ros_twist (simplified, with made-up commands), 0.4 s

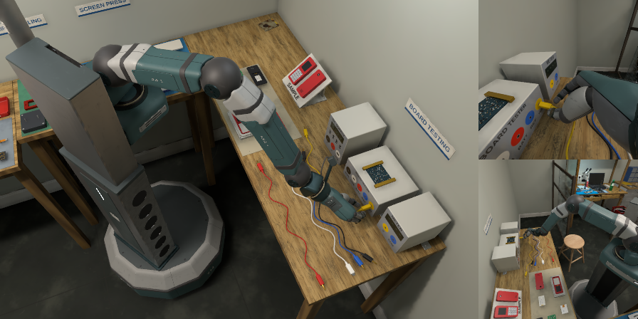R 251 -726 850, 62 -41 -67, -54 -84 1, 6, tips 15 32 124, 16 62 125, 7 44 74. Base. Camera -381 -776 1908, 44 35 -83, 60 -80 -2

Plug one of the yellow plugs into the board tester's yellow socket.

twist: {linear: {x: -0.004, y: 0.009, z: -0.003}, angular: {x: -0.03, y: -0.02, z: 0.00}}
gripper: {position: 0.000}
thumb: {thumb_x: 0.000, thumb_y: 0.013, thumb_z: 0.000}
index: {index_x: 0.000, index_y: -0.011, index_z: 0.000}
middle: {middle_x: 0.000, middle_y: 0.000, middle_z: 0.000}
cmd_vel: {linear: {x: 0.000, y: 0.000}, angular: {z: 0.000}}
